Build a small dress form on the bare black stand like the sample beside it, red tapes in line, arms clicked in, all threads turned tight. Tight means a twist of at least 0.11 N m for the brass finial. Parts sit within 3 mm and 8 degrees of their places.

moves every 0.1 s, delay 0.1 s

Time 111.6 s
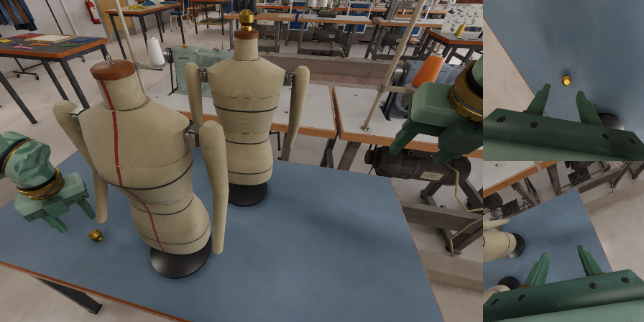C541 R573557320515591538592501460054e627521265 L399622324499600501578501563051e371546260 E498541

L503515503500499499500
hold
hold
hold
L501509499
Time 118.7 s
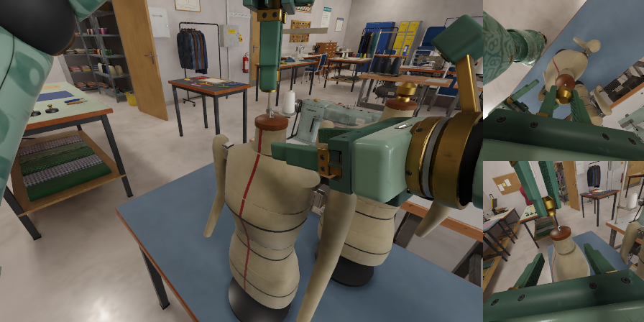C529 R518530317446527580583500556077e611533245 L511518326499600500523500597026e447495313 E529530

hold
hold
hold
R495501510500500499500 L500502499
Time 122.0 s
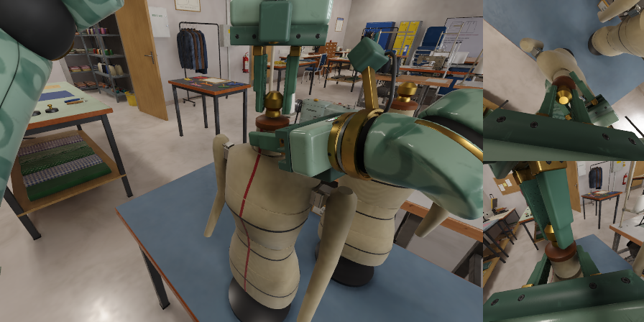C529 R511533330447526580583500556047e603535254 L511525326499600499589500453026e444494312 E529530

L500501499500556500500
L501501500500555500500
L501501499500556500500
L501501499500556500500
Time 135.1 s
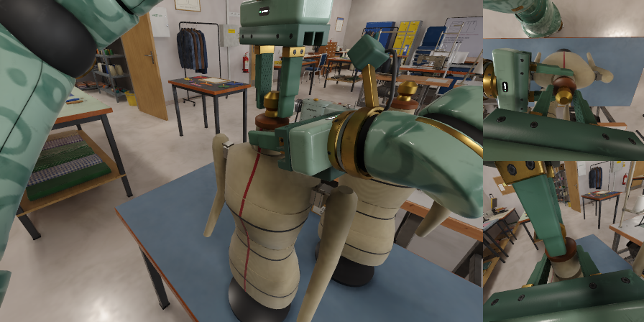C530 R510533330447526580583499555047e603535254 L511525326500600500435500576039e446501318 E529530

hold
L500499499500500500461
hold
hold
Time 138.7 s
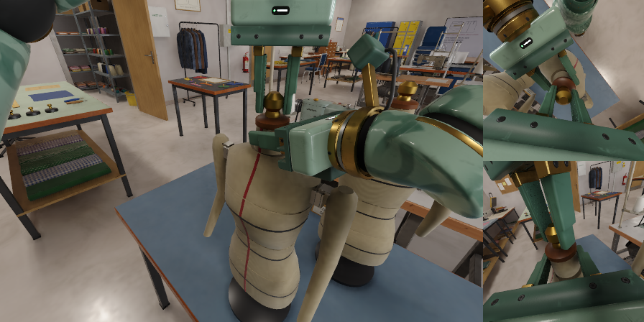C530 R510533329447527580583498555047e603535254 L511525326499600500405499531027e444490309 E529530

hold
hold
L500499499500499499512
hold
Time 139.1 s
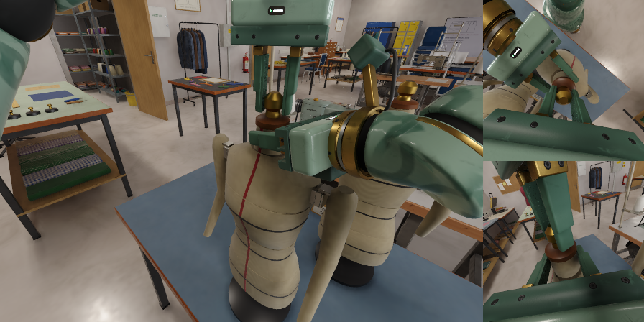C530 R510533329447526580583499555047e603535254 L511525326498600500407498536029e444490308 E529530

hold
hold
L500499500500496499500
L500499499500477500500
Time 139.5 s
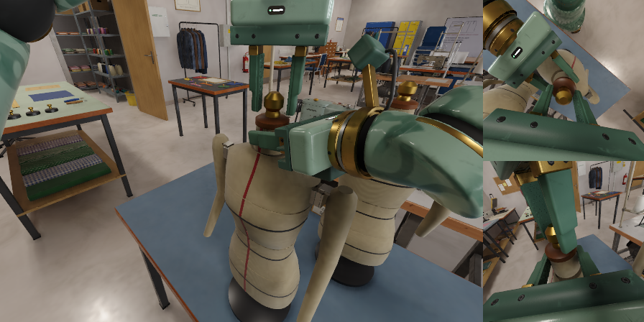C530 R510533330447526580583499556047e603535254 L511525326499600500406499535039e444490309 E529530

L500499499500456500500
L500500499500446500500
L499500500500444500500
L499500500500443500500
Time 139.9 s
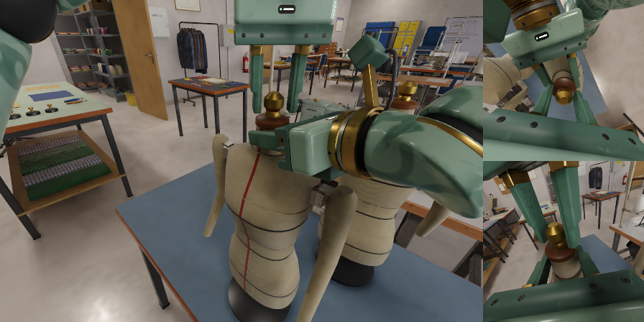C530 R510533330447526580583499555047e603535254 L511525326499600500404499474039e444491309 E529530

L499499499500443499500
L500499499500443499500
L500499499500443500500
L500500499500443500500
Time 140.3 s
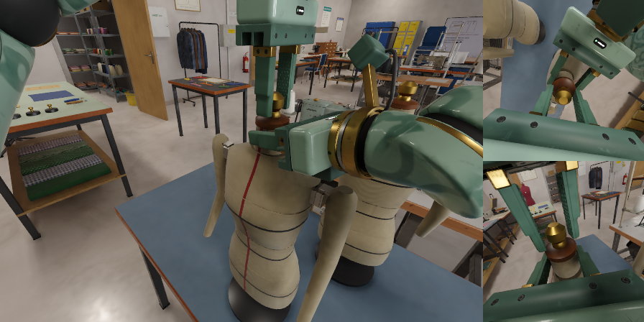C530 R510533330447526580583499555047e603535254 L511524326499600500455500411039e444491310 E529530

L499500499500443500500
L499500499500443500500
L500499499500444500500
L500499499500444500500
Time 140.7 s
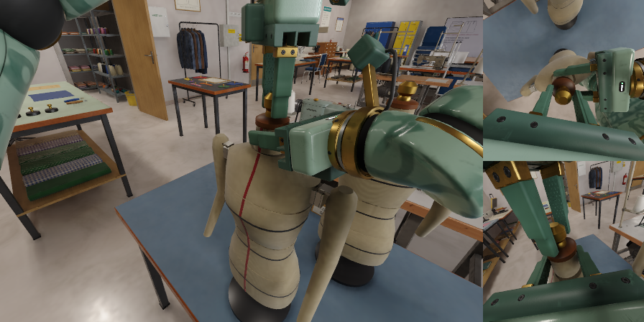C530 R510533330447526580583499555047e603535254 L511525326499600500537500407039e444492311 E529530

L499499499500444500500
L499499500500443500500
L500500500500443500500
L500500499500444500500
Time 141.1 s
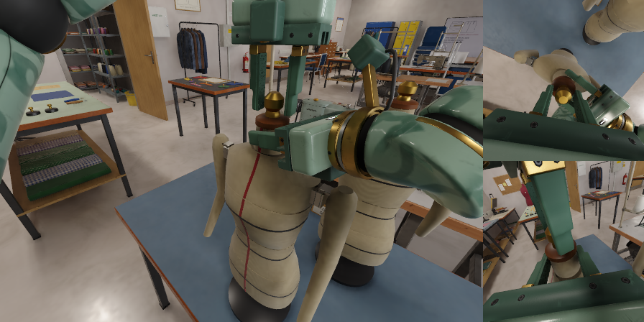C530 R510533330447526580583499555047e603535254 L511524326499600500593501464039e444493312 E529530

L499500499500443500500e501506506
L499499499500443500500
L500500499500443500500
L500500499500443500500
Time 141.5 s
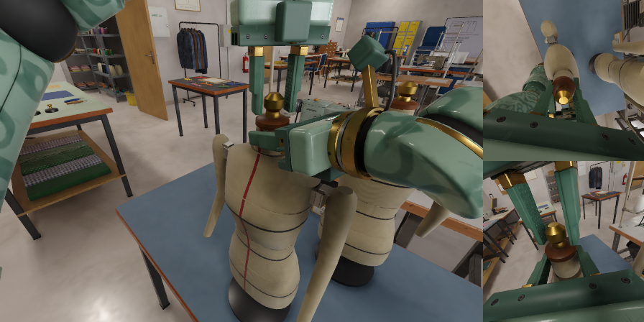C530 R510533330447526580583499555047e603535254 L511525326500600500589501545039e445496314 E529530

L500499499500444500500
L499499500500444500500
L500499499499444500500
L500500499499443500500
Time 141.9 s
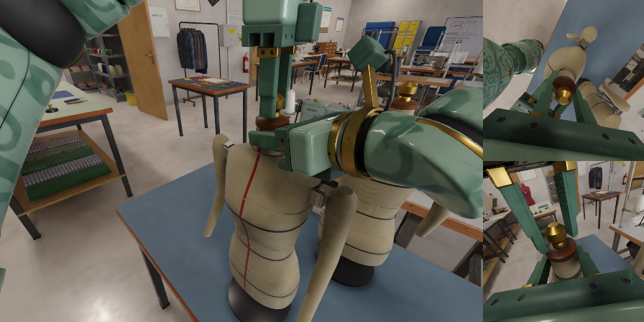C530 R510533330447526580583499555047e603535254 L511525326500600500527500596039e445498315 E529530

L500500499500443500500
L499500499500443500500
L499499499500448500500
L499499499500467500500
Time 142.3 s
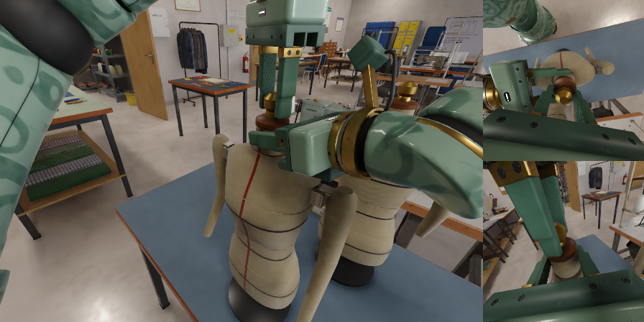C530 R510533330447526580583499555047e603535254 L511525326500600500447500585039e446500317 E529530

L500499499500487500500
hold
L500500499500501500461
hold
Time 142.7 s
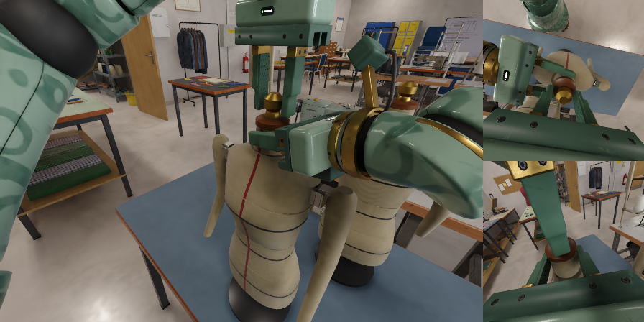C530 R510533330447526580583499555047e603535254 L511525326500600500431500572039e446500317 E529530

hold
hold
L500499499500504500500
L500499499500523500500
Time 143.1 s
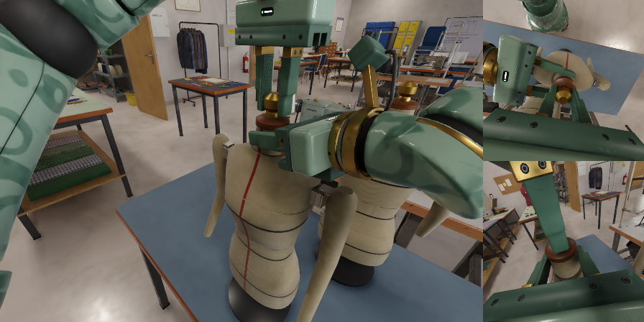C530 R510533330447526580583499555047e603535254 L511525326500600500432499573027e446500317 E529530

L500499499500544500500
L500499499500555500500
L500499499500556500500
L500499499500556500500
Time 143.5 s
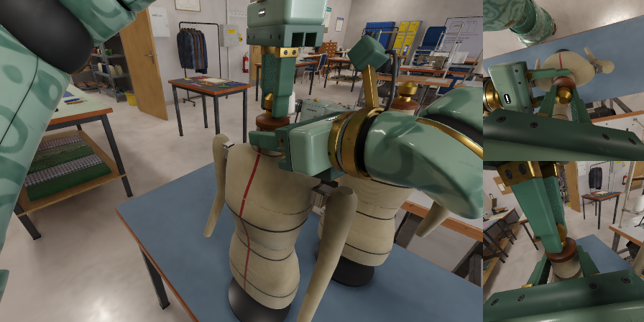C530 R510533330447526580583499555047e603535254 L511525326499600500488500599027e446498315 E529530

L500499499500557499500
L500499499500556499500
L500499499500556499500
L500499499501557499500
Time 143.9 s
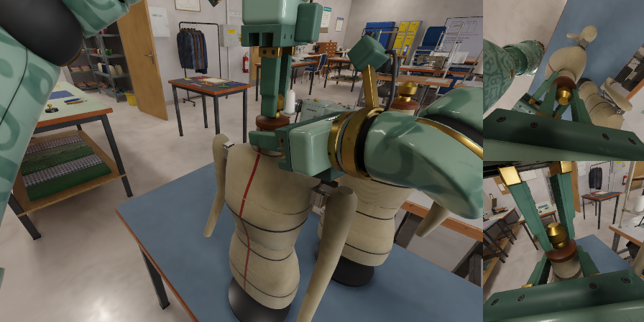C530 R510533330447526581583499555047e603535254 L511525326499600499565502576027e445495313 E529530

L500499500501557499500
L500499500501557499500
L500499500500557499500
L500499499500557499500
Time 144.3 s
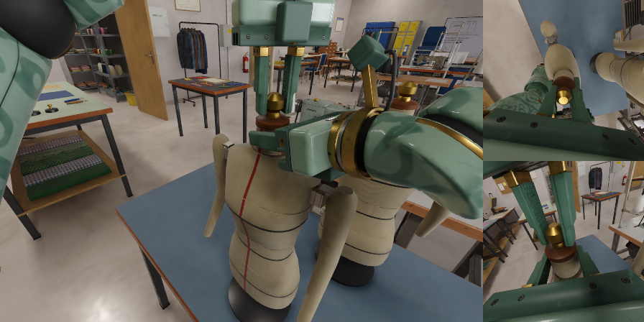C529 R510533330447526581583499555047e603535254 L511525326498600499600502502027e445494312 E529530

L500499499500557499500
L500499499500556498500
L500499499500557498500
L500499499499557499500
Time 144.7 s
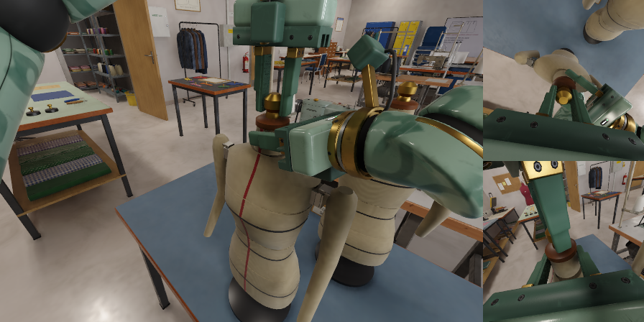C530 R510533330447527580583499555047e603535254 L511525326498600500569501428027e444492311 E529530

L500499499499557499500
L500499499499557499500
L500499499499556499500
L500499499500556499500
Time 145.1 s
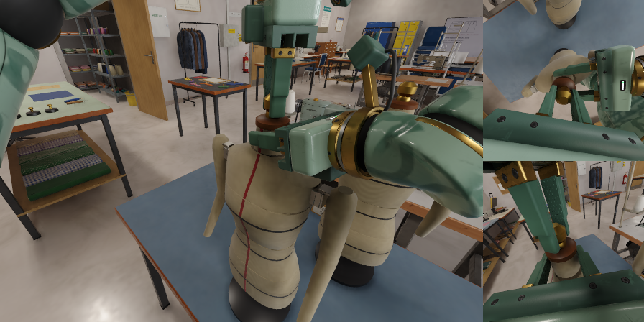C530 R510533330447527580583499555047e603535254 L511525326498600500493500400027e444491310 E529530

L500499499500557499500
L500499499500557500500
L500499499500556500500
L500499499500557500500
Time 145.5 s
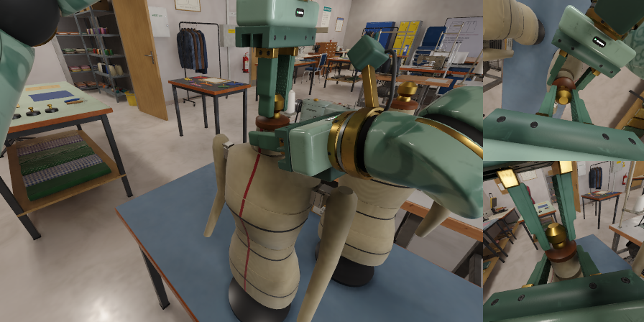C530 R510533330447526580583499555047e603535254 L511525326498600500421499438027e444491309 E529530

L500498499500557499500
L501498499500557499500
L500499499500553499500
L501499499500533499500
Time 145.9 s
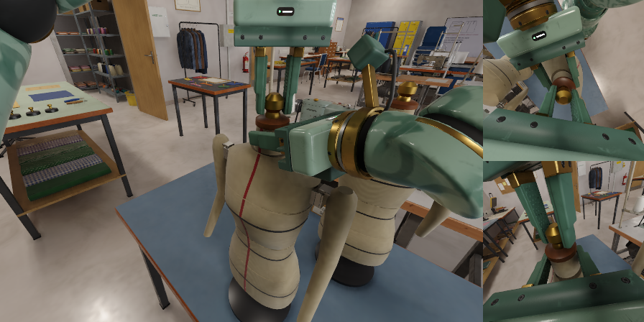C530 R510533330447526581583498555047e603535254 L511525326498600500401498517027e444490309 E529530

L500499499500512499500
hold
hold
L501498499499500499512
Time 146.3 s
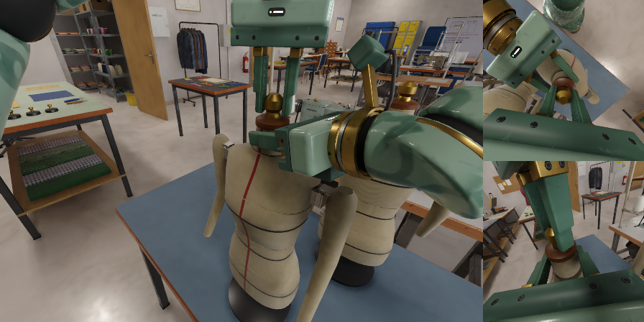C530 R510533330447526580583498555047e603535254 L511525326498600500407498536027e444490309 E529530

hold
L500499499500500499500
hold
L499500500500496500500
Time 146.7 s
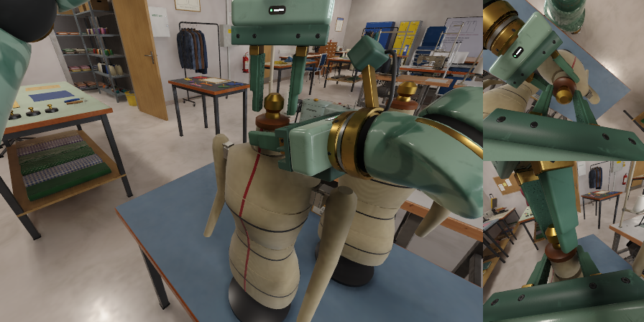C530 R510533330447526580583499556047e603535254 L511525326499600500407499536039e444490309 E529530

L500500500500478500500
L500500499500457500500
L499499499500447500500
L499499499500445500500
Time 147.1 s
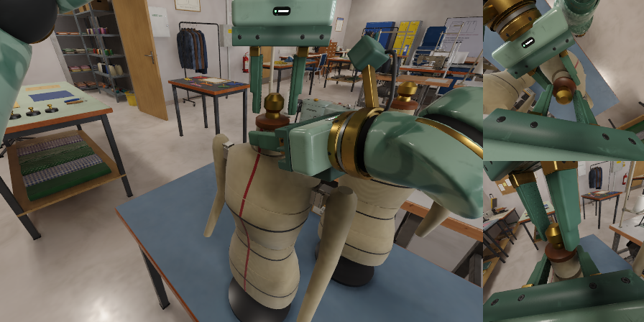C530 R510533330447526580583499555047e603535254 L511525326499600500400499495039e444491309 E529530

L500499500500445500500
L500500499500445500500
L499500499500445500500
L499499499500445500500
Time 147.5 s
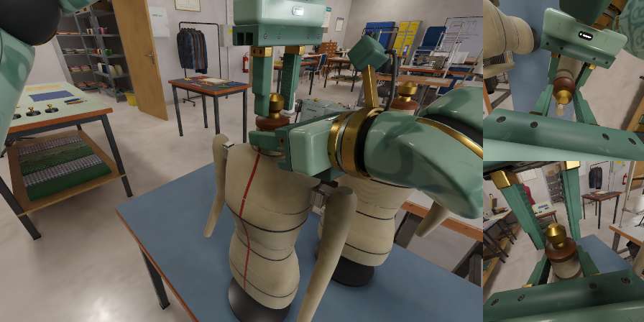C530 R510533330447526580583499555047e603535254 L511525326499600500435499424039e444491310 E529530

L500499499500445500500
L500500499501445500500
L499500500501445500500
L499499500500445500500
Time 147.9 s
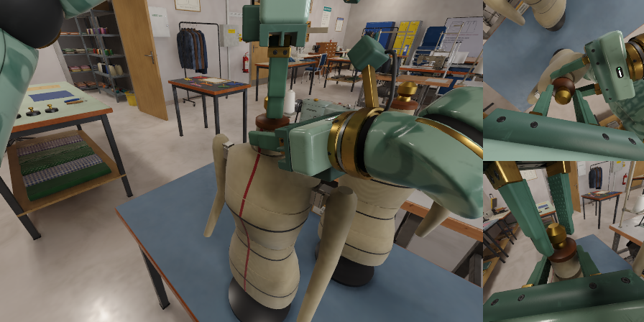C530 R510533330447526580583499555047e603535254 L511525326499600500509500400039e444492310 E529530

L500499499500445500500
L500499499500446500500
L500500499500445500500
L499500499500445500500
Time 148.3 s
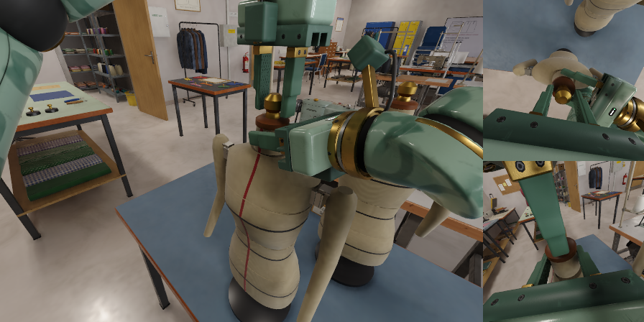C529 R510533330447526580583499555047e603535254 L511525326499600500579501438039e444493311 E529530

L499500499500446500500
L500499499500449500500
L500499499500467500500e501505504
L500499499500487500500
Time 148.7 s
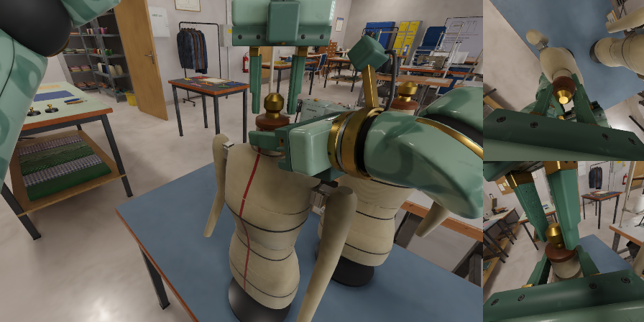C530 R510533330447526580583499555047e603535254 L511525326499600499600501509039e445494312 E529530

hold
L500500500500501500461
hold
hold
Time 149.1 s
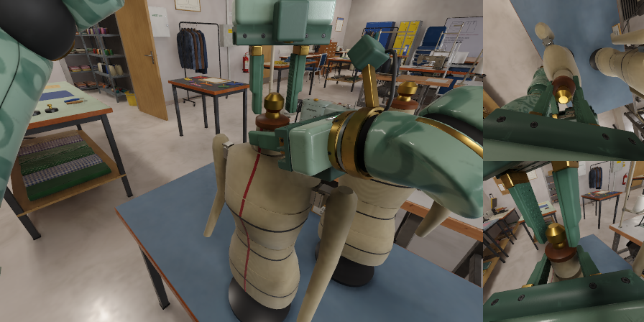C529 R510533330447526580583499555047e603535254 L511525326499600499599501513027e445495313 E529530

hold
L500500499500503500500
L500500499500522500500
L500500499500543500500
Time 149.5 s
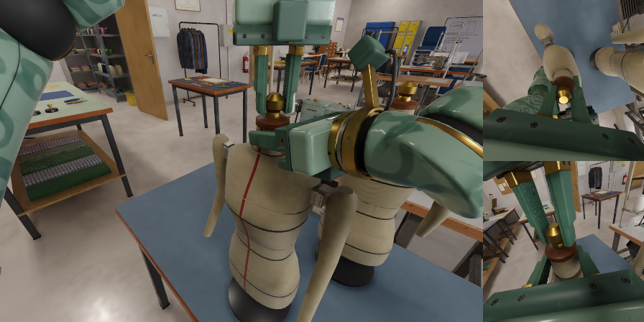C530 R510533330447526580583499555047e603535254 L511525326499600499600501507027e445494312 E529530

L500500499500553500500
L500500499501555499500
L500500499500555499500
L500499500500556499500
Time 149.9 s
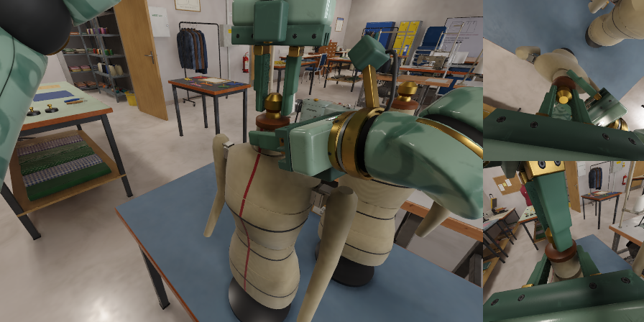C529 R510533330447526581583499555047e603535254 L511525326498600500577501436027e445493311 E529530

L500499499500555499500
L500499499500555499500
L500499499500556499500
L501499499500556499500
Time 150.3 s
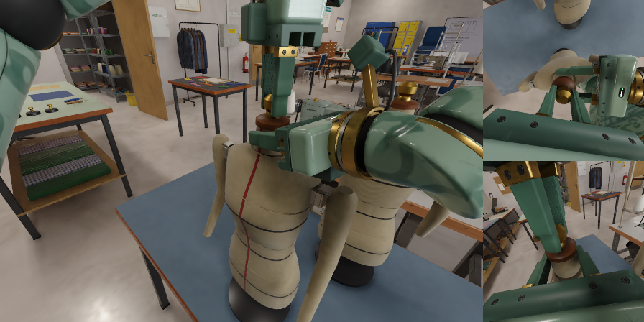C530 R510533330447526580583499555047e603535254 L511525326498600500507500400027e444492310 E529530

L500499499500555499500
L500499499500555500500
L500499499500555500500
L501499499500555499500
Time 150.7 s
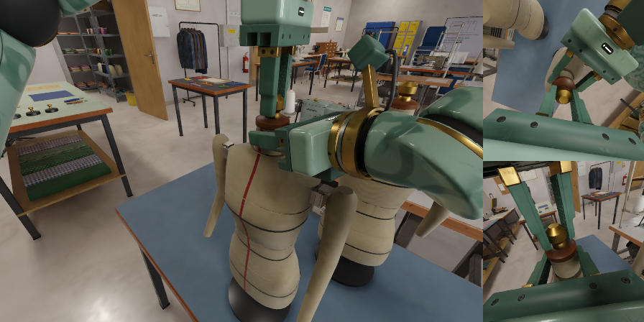C530 R510533330447526581583499555047e603535254 L511525326498600500432499427027e444491309 E529530

L500499499500555499500
L500499499500555499500
L500499499500556500500
L500499499500553500500
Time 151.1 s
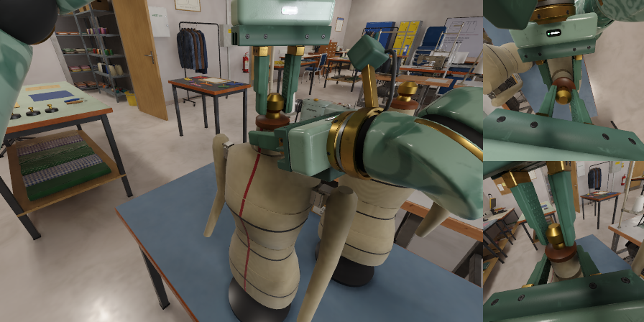C530 R510533330448526581584499554047e602535254 L511525326499600500400499496028e444490309 E529530

L500500500501535500500
L500500500501514499500
L500499499500504499500
hold
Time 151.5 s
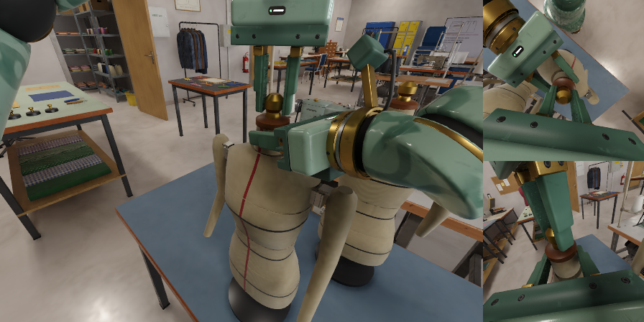C529 R510533330448527581584499554047e602535254 L511525326499600500406499535027e444490309 E529530

hold
R499499499500498501531 L500500499500502499524
hold
R500500499500499500500
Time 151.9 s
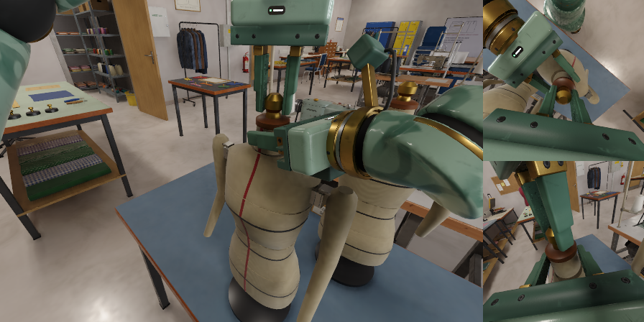C529 R510533330447526581584500555079e603535254 L511525326499600500407499536050e444490309 E529530

L500499500500500500500
R501499497 L500497499500499500500
R506496489e509495491 L500489499500495500500
R513493479e515493484 L500479499500491500500
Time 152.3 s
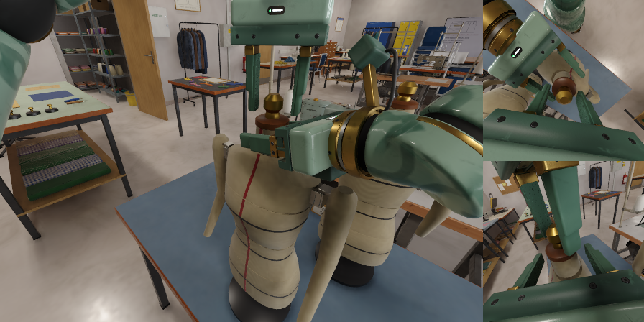C530 R511532329447527580583499555078e604534253 L511524326500600500407500536050e444490308 E529530

R520490469e522494476 L499470498500489500500
R523488464e525492470 L498468495500488500500
R525485462 L493477488500489500500
R526484460 L488489481500490500500
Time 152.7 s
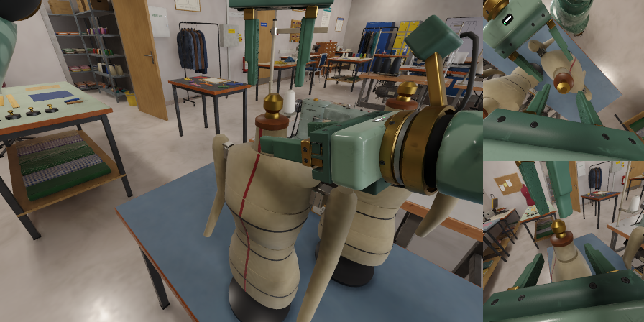C529 R519528316447526580583500555078e614531241 L511512325500600500402500520050e446484302 E529530

R526482458 L482502472500488500500
R527480458 L478512465500486500500
R527479459500500499500 L475519461500485500500
R524480463e515494455 L476521462500486501500e472517514
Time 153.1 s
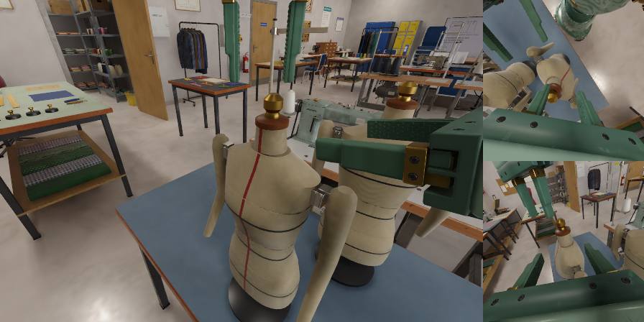C529 R531520298447526581583500555078e623529222 L503514312500600501400500501050e434486303 E529530

R518485472e509495464 L480519469499488501500
R513489481 L486515478499491500500
R506494490 L493508488
L497502496499499500500
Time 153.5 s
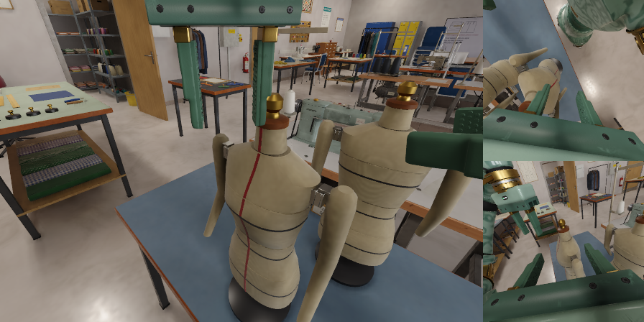C529 R539514288447526581583499555078e626527211 L496521300500600501401500486050e428491307 E529530

L499500499
hold
R500500500
hold
